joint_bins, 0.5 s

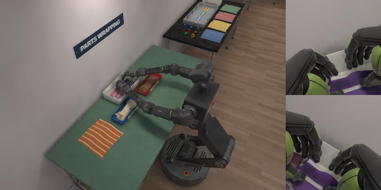R joints 81 11 -95 40 55 -20 50, 781 -69 45, 38 24 -89, 90 10 41, 29, tips 15 25 124, 21 69 125, 4 69 125, -13 69 122, -27 71 109. L joints 68 -1 -53 28 59 -19 18, 776 -14 43, 35 -52 -78, -91 1 -41, 30, tips 15 -24 124, 21 -69 125, 4 -70 125, -13 -69 122, -28 -71 110. Torso joints 349. Base. Camera -168 1079 1407, 37 -58 -73, -85 -53 -1

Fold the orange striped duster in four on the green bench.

127 123 128 116 135 135 118 77 128 128 128 128 128 128 128 128 128 128 128 128 128 128 128 133 118 136 104 159 138 86 78 128 128 128 128 128 128 128 128 128 128 128 128 128 128 128 128 128 128 128
